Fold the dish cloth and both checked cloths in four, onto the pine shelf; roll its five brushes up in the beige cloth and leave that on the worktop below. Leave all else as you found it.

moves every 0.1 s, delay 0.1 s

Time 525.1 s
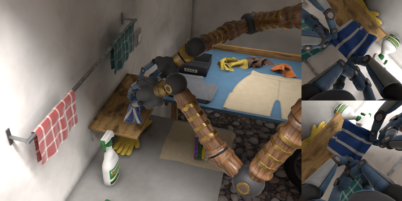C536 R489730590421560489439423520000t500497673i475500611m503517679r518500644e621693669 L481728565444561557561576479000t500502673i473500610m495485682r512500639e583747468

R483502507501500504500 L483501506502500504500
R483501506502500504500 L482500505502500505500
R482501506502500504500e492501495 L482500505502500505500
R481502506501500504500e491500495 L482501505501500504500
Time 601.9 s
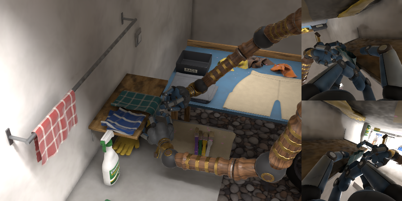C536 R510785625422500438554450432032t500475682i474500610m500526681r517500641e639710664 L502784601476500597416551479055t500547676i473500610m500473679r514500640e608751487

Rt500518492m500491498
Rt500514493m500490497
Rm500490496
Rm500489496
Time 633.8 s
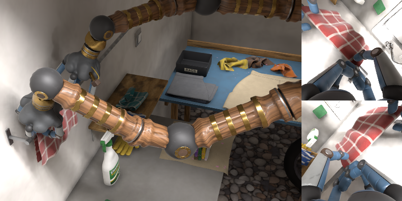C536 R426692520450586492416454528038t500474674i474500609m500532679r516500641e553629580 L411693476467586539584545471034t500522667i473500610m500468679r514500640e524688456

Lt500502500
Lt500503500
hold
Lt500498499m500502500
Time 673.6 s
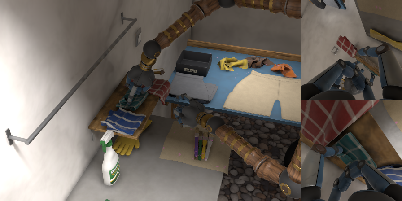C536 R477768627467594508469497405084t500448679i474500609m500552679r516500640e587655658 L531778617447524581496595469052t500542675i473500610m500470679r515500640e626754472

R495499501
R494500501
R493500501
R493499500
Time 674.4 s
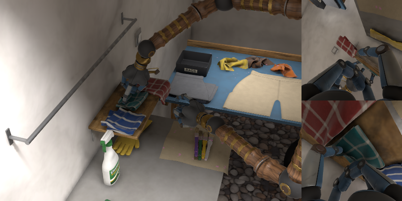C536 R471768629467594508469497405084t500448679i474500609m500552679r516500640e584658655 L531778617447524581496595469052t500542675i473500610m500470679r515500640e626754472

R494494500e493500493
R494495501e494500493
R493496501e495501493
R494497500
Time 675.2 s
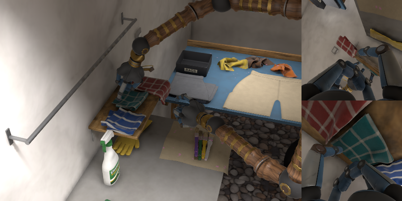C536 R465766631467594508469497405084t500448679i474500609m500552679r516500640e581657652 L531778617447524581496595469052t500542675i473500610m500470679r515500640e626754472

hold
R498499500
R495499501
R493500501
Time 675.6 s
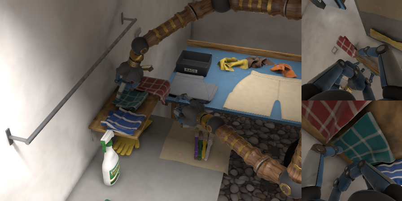C536 R464766631467594508469497405084t500448679i474500609m500552679r516500640e580658651 L531778617447524581496595469052t500542675i473500610m500470679r515500640e626754472

R492500501
R493500501
R495499500
R497497499
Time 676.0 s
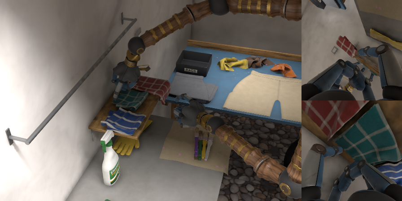C536 R460767632467594508469497405084t500448679i474500609m500552679r516500640e578660648 L531778617447524581496595469052t500542675i473500610m500470679r515500640e626754472

R498495500
R499492500
R500490499
R500490499
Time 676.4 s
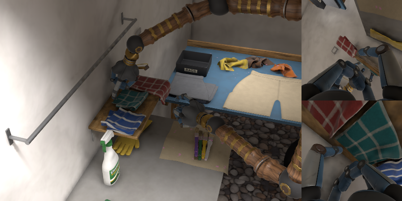C536 R459764633467594508469497405084t500448679i474500609m500552679r516500640e578659647 L531778617447524581496595469052t500542675i473500610m500470679r515500640e626754472

R500490499
R500490499
R501491498e497495497
R502492498
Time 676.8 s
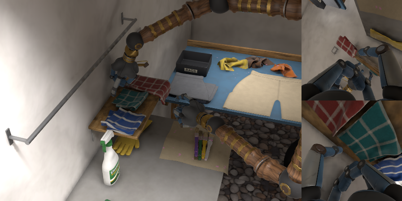C536 R458761633467594508469497405084t500448679i474500609m500552679r516500640e578657648 L531778617447524581496595469052t500542675i473500610m500470679r515500640e626754472

R502492498
R502492499
R502492500
R503492500501501500500
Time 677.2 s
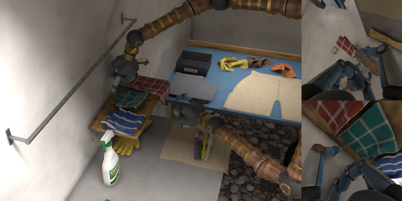C536 R459758633467594508469497405084t500448679i474500609m500552679r516500640e578655649 L531778617447524581496595469052t500542675i473500610m500470679r515500640e626754472

R503493500
R503493499
R504493499
R504493500
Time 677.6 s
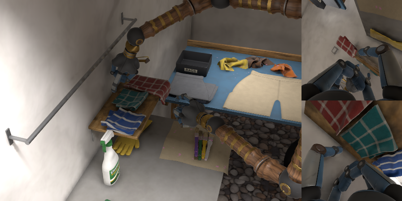C536 R460755634467594509468498405084t500448679i474500609m500552679r516500640e579653650 L531778617447524581496595469052t500542675i473500610m500470679r515500640e626754472

R504494501
R504494500
R504494499501500499500
R504494500
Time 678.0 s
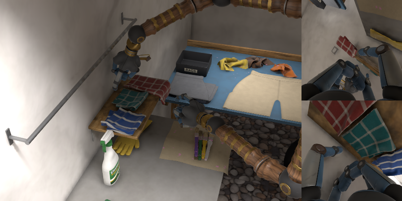C536 R461753635467594509468498405084t500448679i474500609m500552679r516500640e580651652 L531778617447524581496595469052t500542675i473500610m500470679r515500640e626754472

R504494500 L500499498
R504494500
R505495500
R505495500
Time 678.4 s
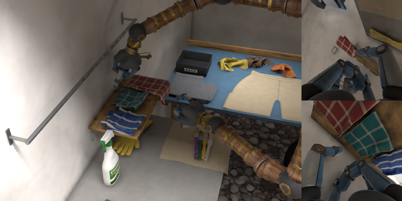C536 R462751635467594510468499405084t500448679i474500609m500552679r516500640e581649653 L531778617447524581496595469052t500542675i473500610m500470679r515500640e626754472

R505495500
R505495500501500500500e498497499
R504496500e498495498
R504495499e499497499
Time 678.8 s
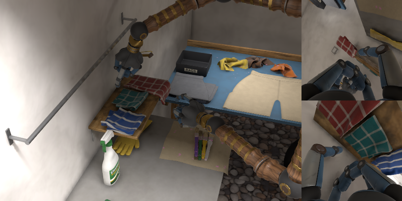C536 R464749636467594511468500405084t500448679i474500609m500552679r516500640e582648655 L531779617447524581496595469052t500542675i473500610m500470679r515500640e626754472

R505495499e499502500
R505497500e499504500
R504497500e500502500
R504496500e500500500
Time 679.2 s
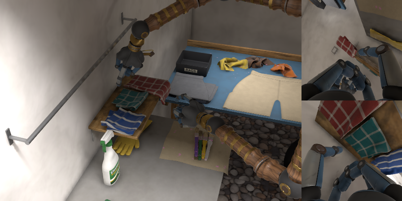C536 R465748636468594511468500405084t500448679i474500609m500552679r516500640e583646656 L531779617447524581496595469052t500542675i473500610m500470679r515500640e626754472

R504496499
R503497499
hold
hold
hold
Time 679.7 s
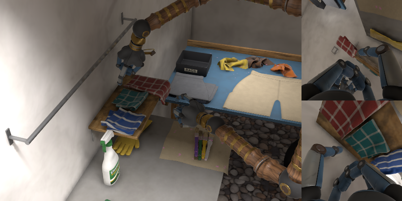C536 R467747637467594511468500405084t500448679i474500609m500552679r516500640e584645657 L531778617447524581496595469052t500542675i473500610m500470679r515500640e626754472

R507498501499501501500
R514497505497502503500
R518496509495502504500
R520496510494502504500
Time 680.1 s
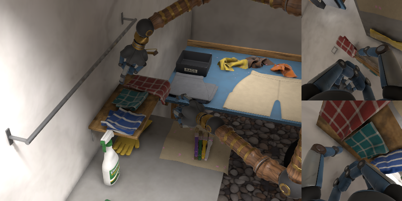C536 R470747639465593509467496406084t500448679i474500609m500552679r516500640e588644660 L531778617447524581496595469052t500542675i473500610m500470679r515500640e626754472

R521497510494502504500
R522497510494502505500e528502521
R524497510493502505500
R526498511492502505500
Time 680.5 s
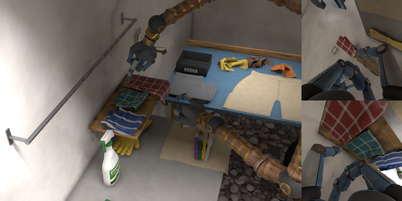C536 R479745644459591502464485408084t500448679i474500609m500552679r516500640e600645671 L531778617447524581496595469052t500542675i473500610m500470679r515500640e626754472

R527499513492503506500
R529498514492503507500e541511521
R530498513491503507500e543513519
R531499513490503507500e545515517
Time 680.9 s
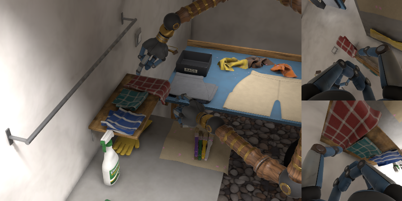C536 R491745650450586493462471412084t500448679i474500609m500552679r516500640e618648681 L531779617447524581496595469052t500542675i473500610m500470679r515500640e626754472

R531499514490503507500e546518514
R531500514490503507500e550520512
R531501513490503507500e548522508
R533503512490503507500e550525505
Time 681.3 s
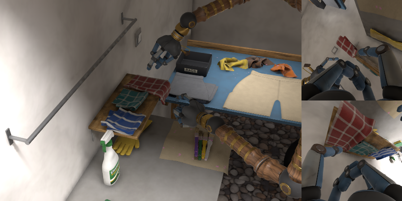C536 R503745655441579485462456419084t500448679i474500609m500552679r516500640e641654687 L531778617447524581496595469052t500542675i473500610m500470679r515500640e626754472

R533506513489504508500e551526502
R533511513489504508500
R533514512490503508500
R532517511490503508500
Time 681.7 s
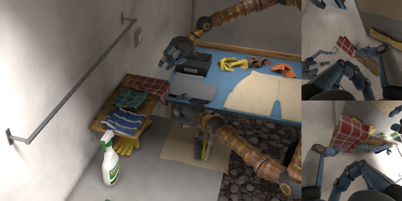C536 R519748662430567476464438431084t500448679i474500609m500552679r516500640e664665688 L531778617447524581496595469052t500542675i473500610m500470679r515500640e626754472

R530518510490503508500
R529519510490503507500
R527519509491504507500
R525519508491504507500
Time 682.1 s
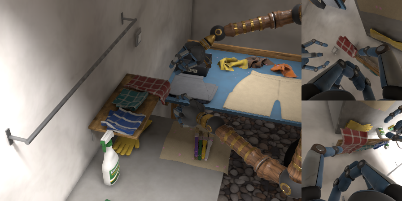C536 R530755667423556471468426441084t500448679i474500609m500552679r516500640e685687679 L531778617447524581496595469052t500542675i473500610m500470679r515500640e625754472

R523519507491503507500e523548464
R520518507492503507500
R517518505492503506500
R516518504492502505500
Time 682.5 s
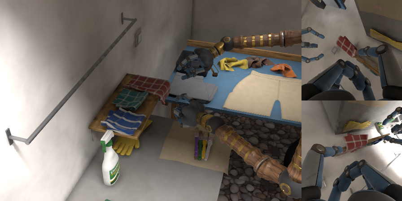C536 R541764671415542468475414455084t500448679i474500609m500552679r516500640e697708663 L531778617447524581496595469052t500542675i473500610m500470679r515500640e625754472

R515517504493502505500
R513517504494502505500
R511516503494502505500
R510515502495502504500e496516483
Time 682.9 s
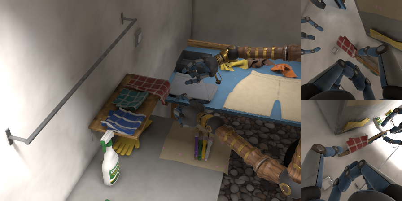C536 R547772673411531467481408465084t500448679i474500609m500552679r516500640e699722650 L531778617447524581496595469052t500542675i473500610m500470679r515500640e625754472

R508513501496502503500e496510488
R507511501496502503500e496508491
R504506500e497505496
hold
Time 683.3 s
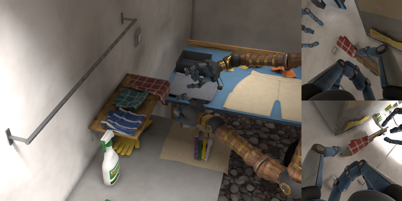C536 R550778674408524468485405472084t500448679i474500609m500552679r516500640e698728643 L531778617447524581496595469052t500542675i473500610m500470679r515500640e625754472

R501499499
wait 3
Rt500505500m500493501
hold
Rm500493501
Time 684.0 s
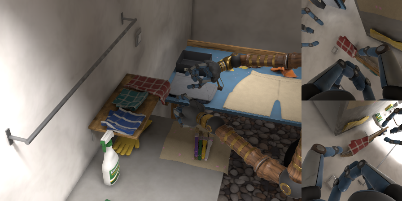C536 R550778674408524468485405472083t500449679i474500609m500551679r516500640e698728642 L531778617447524581496595469052t500542675i473500610m500470679r515500640e625754472

Rm500491499
Rm500491499
Rm500493499
hold
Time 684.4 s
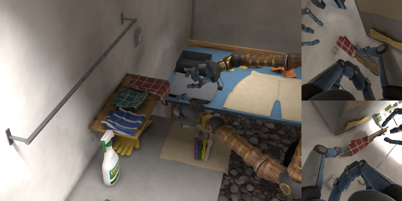C536 R550778674408524468485405472069t500453679i474500609m500541679r516500640e698728642 L531778617447524581496595469052t500542675i473500610m500470679r515500640e625754472

hold
hold
Rt500503499
Rt500504498
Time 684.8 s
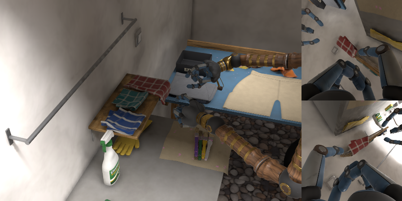C536 R550778674408524468485405472065t500453679i474500609m500537679r516500640e698728642 L531778617447524581496595469052t500542675i473500610m500470679r515500640e625754472

Rt500504497
Rt500503498
hold
hold
Le501499503
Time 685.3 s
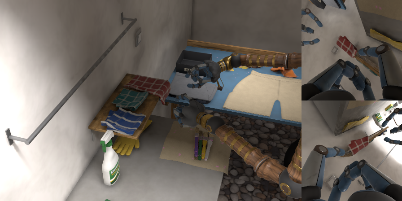C536 R550778674408524468485405472060t500458676i474500609m500537679r516500640e698728642 L531778617447524581496595469052t500542675i473500610m500470679r515500640e625754472

hold
hold
Le502500503
hold
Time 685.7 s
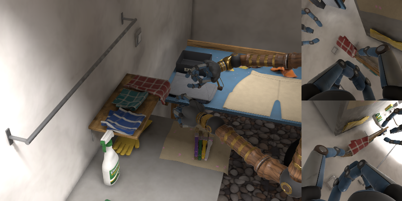C536 R550778674408524468485405472060t500458676i474500609m500537679r516500640e698728642 L531778617447524581496595469052t500542675i473500610m500470679r515500640e626754473

Lr507500489e503500503
hold
Le503500503
hold
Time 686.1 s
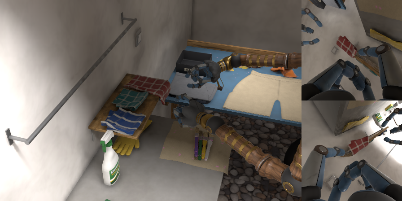C536 R550778674408524468485405472060t500458676i474500609m500537679r516500640e698728642 L531778617447524581496595469052t500542675i473500610m500470679r515500640e628754474

Le504499504
L502499498e506499506
Le506499506
Le505499505
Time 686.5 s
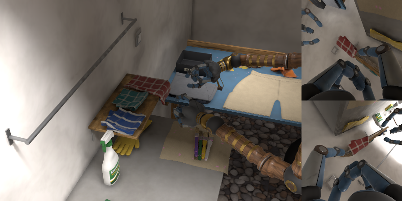C536 R550778674408524468485405472060t500458676i474500609m500537679r516500640e698728642 L531779617447524581496595469052t500542675i473500610m500470679r515500640e630754476

Le506499506
Le506499506
Le507499507
Le507499507
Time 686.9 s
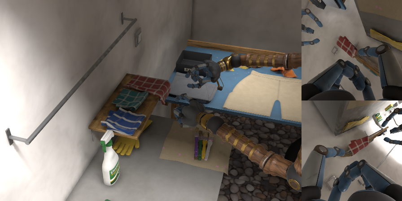C536 R550778674408524468485405472060t500458676i474500609m500537679r516500640e698728642 L531779617447524581496595469052t500542675i473500610m500470679r515500640e633753478

Le507499508
Le508498508
Le508498509
Le508497509
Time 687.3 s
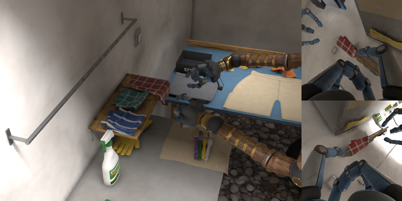C536 R550778674408524468485405472060t500458676i474500609m500537679r516500640e698728642 L531778617447524581496595469052t500542675i473500610m500470679r515500640e637753481

Le508497510
Le508497510
Le508497511
Le509497511
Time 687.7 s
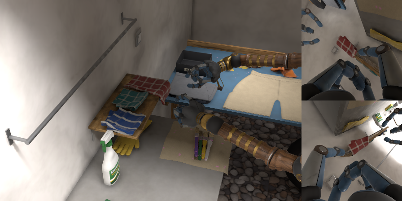C536 R550778674408524468485405472060t500458676i474500609m500537679r516500640e698728642 L531778617447524581496595469052t500542675i473500610m500470679r515500640e641752485

Le509496512
Le509495513
Le509495513
Le509495514
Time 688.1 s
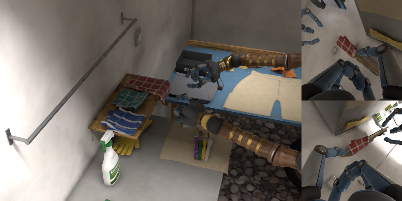C536 R550778674408524468485405472060t500458676i474500609m500537679r516500640e698728642 L531778617447524581496595469052t500542675i473500610m500470679r515500640e645750489

Le510495515
R500499499 L500499498499501501500e505496510
R499500499501498502500 L499500498499501503500e495501499
R498501499502497503500 L497500498499502504500e487505490
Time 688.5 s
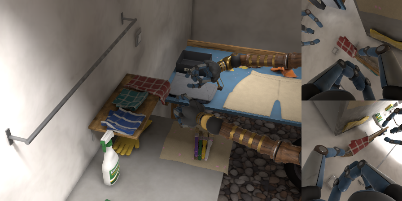C536 R550778675408524468485405472060t500458676i474500609m500537679r516500640e698728643 L531778617447524582495595469052t500542675i473500610m500470679r515500640e648748494

R497502499503497503500 L497501497499503505500
R496502500504497503500 L496501497499503506500
R496502500504496504500 L497501498499504507500
R496502500504496504500 L496501498499504507500e471507479
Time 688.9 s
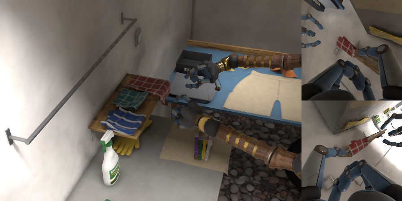C536 R548779675409521464491406467060t500458676i474500609m500537679r516500640e693730642 L529779617449521583485593467052t500542675i473500610m500470679r515500640e642751488

R495502501504496504500 L495502498499505507500e468506478
R495503501504496505500 L495501499499505508500e462505474
R494503500505495505500 L494501498499505509500
R493503500505495506500 L494502498499505509500
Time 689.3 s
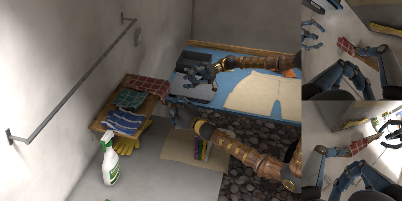C536 R546781676410517459501408461060t500458676i474500609m500537679r516500640e686731643 L526780617452517586472590467052t500542675i473500610m500470679r515500640e628754478

R493503500505495506500 L494501498499505510500
R493503499505495506500 L494501499498506510500
R492502500506494506500 L493502499498506510500
R492502501506494506500 L493501501498507510500
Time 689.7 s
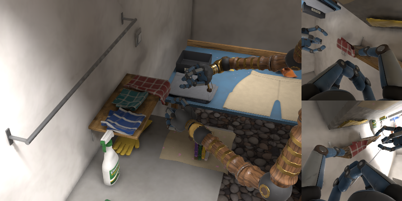C536 R543782676412513453511411455060t500458676i474500609m500537679r516500640e677731646 L523781617456513589459585467052t500542675i473500610m500470679r515500640e606753466

R491503501506494506500 L492501501498507511500e441481488
R491503500506495506500 L492501501498506511500e448480494
R490502499506496506500 L493501502499506511500e451479499
R490502499506496507500 L492501502499505511500e455478504
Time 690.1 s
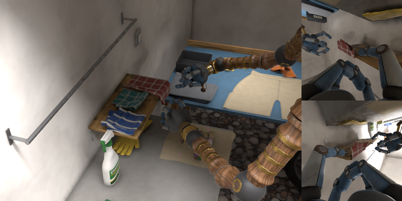C536 R538784677416509446525419448060t500458676i474500609m500537679r516500640e665729650 L519782619463509593440574469052t500542675i473500610m500470679r515500640e582745460

R488502498505496508500e460495501 L492501504499505511500e461478510
R487502496505497507500e459496497 L492502505499505511500e467480514
R487503493505497507500e461494498 L493502506499505510500
R488501492505497507500e460490500 L493501507500504510500
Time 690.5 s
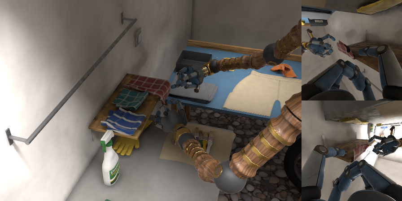C536 R532786676419504442537427443060t500458676i474500609m500537679r516500640e650727651 L516783622469504595427563474052t500542675i473500610m500470679r515500640e565737463

R490500491505497507500 L495500507500504510500
R491499489504498506500 L497500507499504509500
R492498487503499503500 L498500507499502506500
R494498484502499502500e496506492 L500499508500501503500
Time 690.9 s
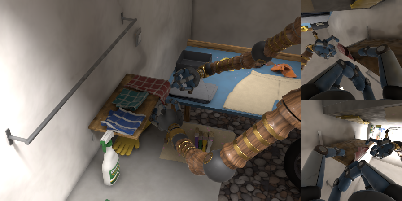C536 R528787673421500439546434440060t500458676i474500609m500537679r516500640e636723650 L513784625475500597418552478052t500542675i473500610m500470679r515500640e557731470

R494497481e502510489 L502498509
R493498477e508511489 L502498511
R493498477e509510490 L502499511
R494498478e506509490 L503499510
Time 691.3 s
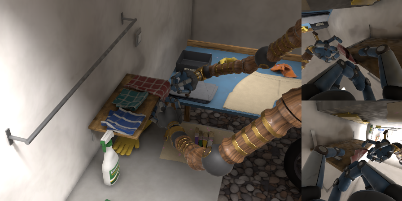C536 R523786665422500438548436440060t500458676i474500609m500537679r516500640e639728646 L514784631476499597416550479052t500542675i473500610m500470679r515500640e557730476

R495498480 L502499509
R496498484 L502499506
hold
R501498497
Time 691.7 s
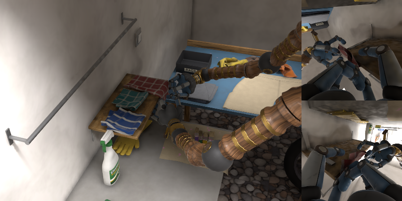C536 R521786658422500438548436440060t500458676i474500609m500537679r516500640e644733641 L514784635476500597416550479052t500542675i473500610m500470679r515500640e557729481

hold
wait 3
Rt500510502m500494501
Rt500505505
Rt500505505m500494501
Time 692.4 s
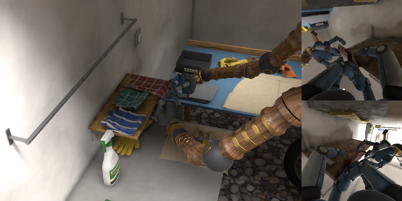C536 R521786658421500438548436440058t500459676i474500609m500537679r516500640e644733641 L514784635475500597416550479052t500542675i473500610m500470679r515500640e557730480

Rt500505504m500494500
Rt500507503m500494501
Rt500510500m500494500
Rt500514497m500494500
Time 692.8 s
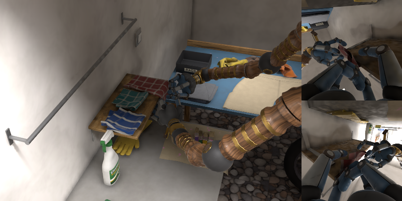C536 R521786658421500438548436440040t500469683i474500609m500528681r516500640e644733641 L514784635475500597416550479052t500542675i473500610m500470679r515500640e557730480

Rt500517495m500493500
Rt500517494m500493499
Rt500517493m500492498
Rt500516493m500490497
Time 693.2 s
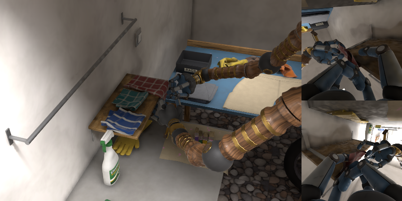C536 R521786658421500438548436440017t500486678i474500609m500522681r516500640e644733641 L514784635475500597416550479052t500542675i473500610m500470679r515500640e557730480

Rt500511494m500490496
Rm500490496
Rt500504497m500489495 Lt500491500m500506500
Lt500495505
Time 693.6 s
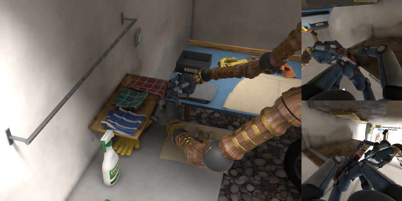C536 R521786658421500438548436440000t500497673i474500609m500516679r516500640e644733641 L514784635475500597416550479052t500542675i473500610m500470679r515500640e557730480

Rm500489495 Lt500495505m500506500
Lt500495505m500506500
Rm500489494 Lt500495504m500506500
Rm500488494 Lt500492502m500506500
